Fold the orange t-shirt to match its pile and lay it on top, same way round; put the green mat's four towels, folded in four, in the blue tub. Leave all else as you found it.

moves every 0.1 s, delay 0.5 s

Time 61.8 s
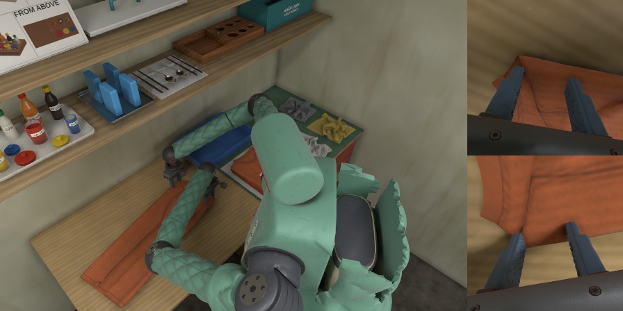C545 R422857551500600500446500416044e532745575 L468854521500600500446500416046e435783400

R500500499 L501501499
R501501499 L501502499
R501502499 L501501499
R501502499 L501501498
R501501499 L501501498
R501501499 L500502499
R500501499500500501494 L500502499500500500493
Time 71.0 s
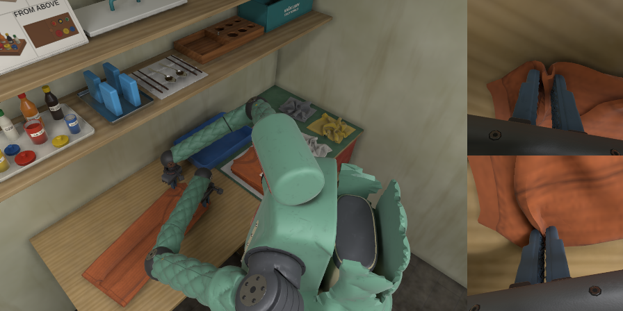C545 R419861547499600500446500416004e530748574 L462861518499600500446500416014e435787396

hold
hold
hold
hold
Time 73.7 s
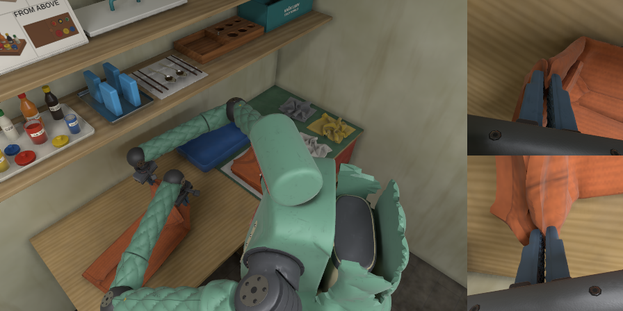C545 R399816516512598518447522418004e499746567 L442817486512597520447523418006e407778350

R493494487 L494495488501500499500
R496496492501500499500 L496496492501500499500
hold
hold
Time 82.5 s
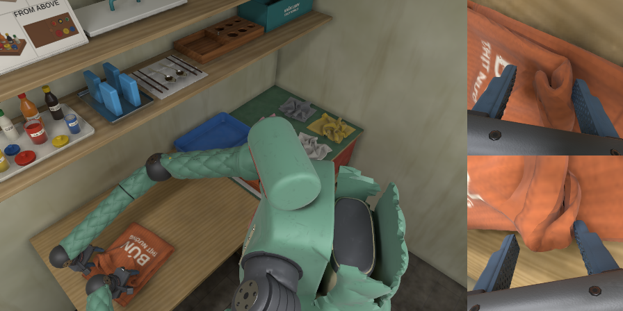C545 R350850439526587541452549427059e429755493 L394849412528585545454553429060e425785272

R504500501488500507504 L500500502487500508505
R503500500489500507500 L501501502487500507500
R503501500489500506500 L500502501487500507500e485494524
R502504499489500506500 L500505501488500507500
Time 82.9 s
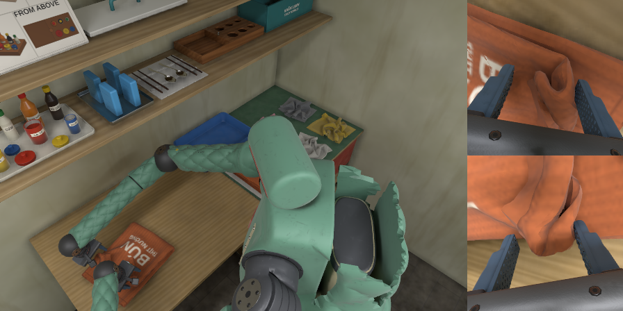C545 R352850439516595526448530420061e436757505 L393850413517594528449533421065e419782278

R501507499490500506500 L500507500490500506500
R501507497491500506500 L500507498491500505500
R499504495492500505500e506508502 L498505496492500505500
R497503490495500503500 L495502491
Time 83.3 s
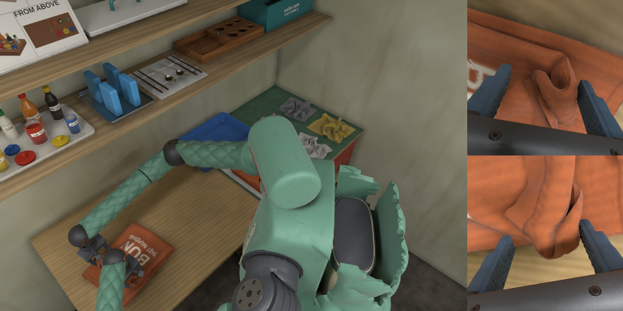C545 R353850439506599509446511416070e443760515 L393850414506599510446512417070e414779287

R493501485 L491500485
R488500478 L487500477500500501500
R484499473 L484500472
R483499471 L483500471500500500500e501491483
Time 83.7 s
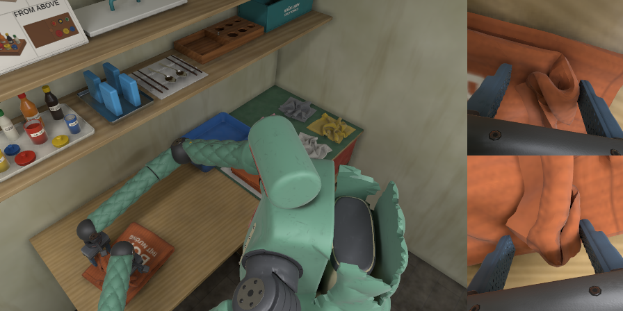C545 R353853439497600495446494416070e448764520 L392854413497600495445495416070e411779293

R484499472 L483499471e501490483
R485499472 L484499473e502492484
R485499474 L485500474e503494486
R485499474 L485501474e503494487
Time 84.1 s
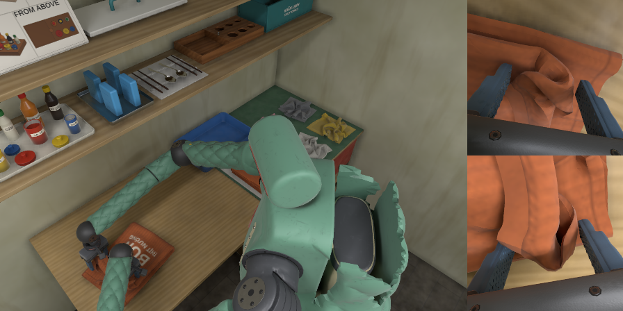C545 R349855433496600492446491416070e446765515 L388854408495600493446491416070e412777289

R485500474 L484501474
R486500476 L486500476
R488499481 L488499480
R493497489501500500500 L494498488500500500500
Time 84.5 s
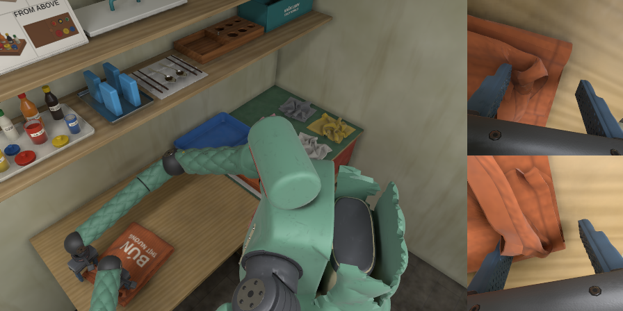C545 R341855419496600492446491416070e437766500 L379855394495600493446492417070e413772277

R498495496502500500500 L498495496501500499500
R501488500503500499500 L501488501503500498500
R502480503503500498500 L502481502504500498500
R502473504504500498500 L504474503504500498500
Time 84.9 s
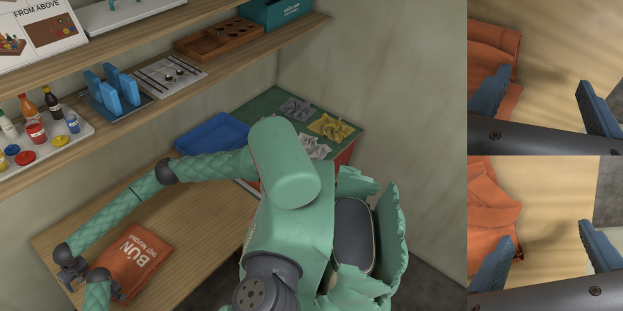C545 R334856409496600492446491416070e433766490 L373856384495600493446492416070e415770272

R503472505504500498500e491485494 L505472503503500498500
R502482504 L504481503502500499500
R501492503
hold
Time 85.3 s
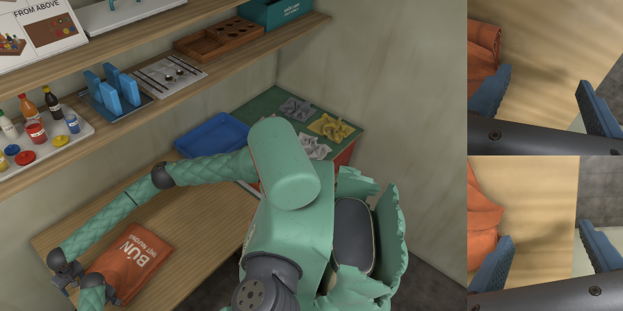C545 R332853406497600495446495416070e430763485 L371853381498600496446495416070e416768268

hold
R506498507 L505499507
R511499514 L511499515e494504514
R518500525 L519500526e492507521
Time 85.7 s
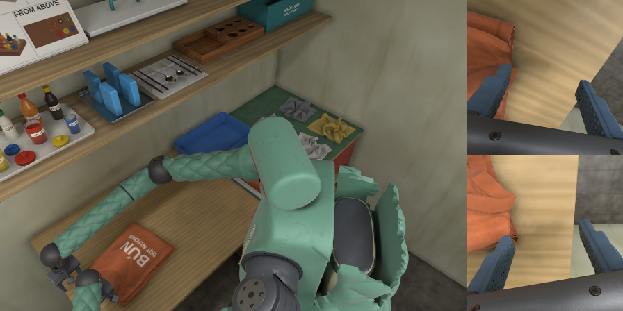C545 R333844408500600500446499416070e429759487 L372844382500600500446500416070e416766265

R523501532 L523501533500500500500
R523504533500500499500 L523503533
R520506528 L521506529
R514508520 L515509521
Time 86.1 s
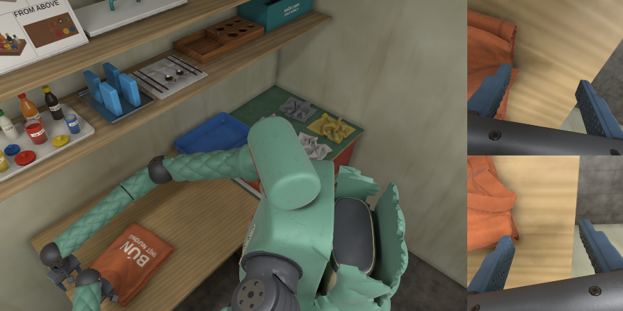C545 R334844410500600500446500416070e430759491 L373845384500600500445500416070e415766268

R510511513 L510512513
R507518509 L507517509
R505521506501500500503 L505521506
R504518504e499508490 L503518503500500500500e500507510
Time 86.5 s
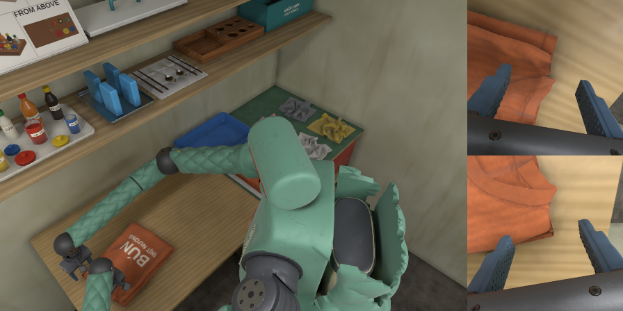C545 R342846421500600500446500416070e436760502 L381846395500600500446500416070e413770275

R502511502 L502512502
R501504501500500500497 L501505501
hold
hold
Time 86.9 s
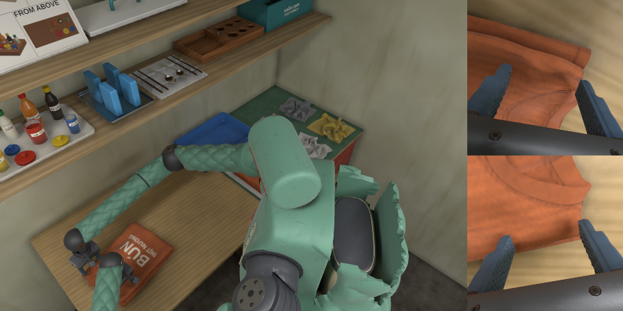C545 R346852427501600500446500416070e440763507 L386852402500600500446500416070e414775280

hold
hold
hold
R501500501499500501503 L501499501
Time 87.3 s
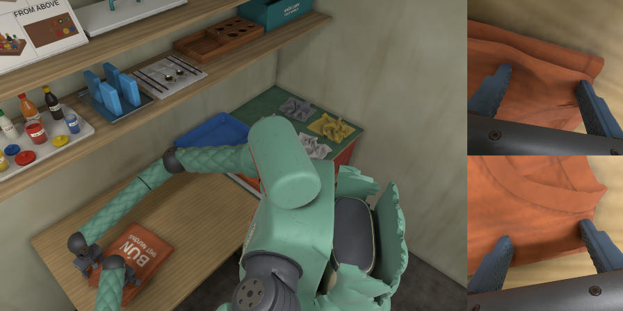C545 R347858428501600500446501416070e440764506 L387858403500600500445500416070e414777282

R501501501 L501501501
R501503501500500500500 L501502501
R501503500500500500497 L501503500
R502503500 L501503500
R502503501 L502502500
L501502501
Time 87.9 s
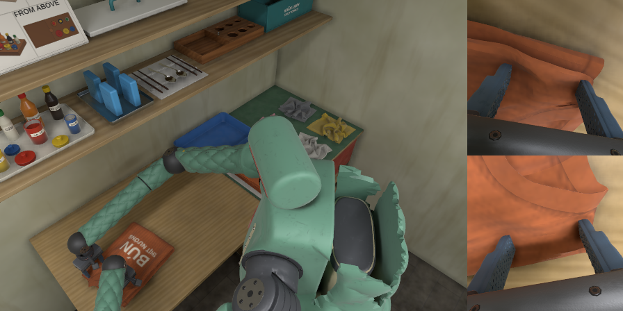C545 R347858428500600500446500416073e440765506 L387858403500600500445500416070e414777282

hold
R501502500
R501503500 L501502500
R501502500500500500503
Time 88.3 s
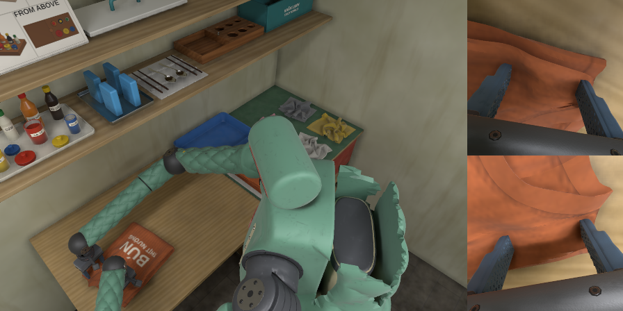C545 R347859428500600500446500416070e440765506 L387859403500600500445500416070e414778282

hold
R501503500
R502503501500500500497
hold
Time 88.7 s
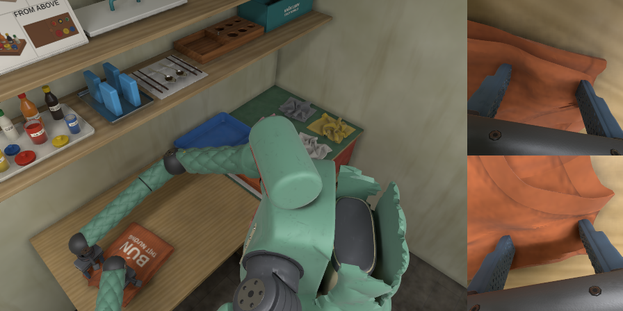C545 R347860428500600500446500416070e440766505 L387860403500600500445500416070e415778283

hold
hold
hold
hold
